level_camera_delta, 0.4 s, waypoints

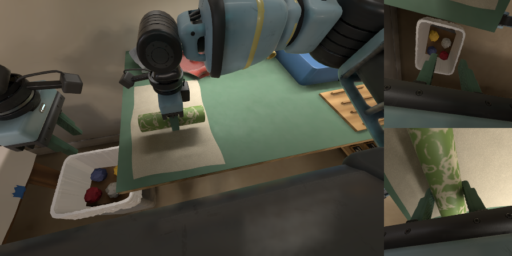R -51 333 242, 0 100 0, -19 0 98, 50. L -269 289 148, 0 100 0, 20 0 -98, 40. Base. Head -12 58. Camera 393, 0 85 53, 100 0 0

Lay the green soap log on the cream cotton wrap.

R492523500500500500494 L514506491500500500500 B500500500 E500500
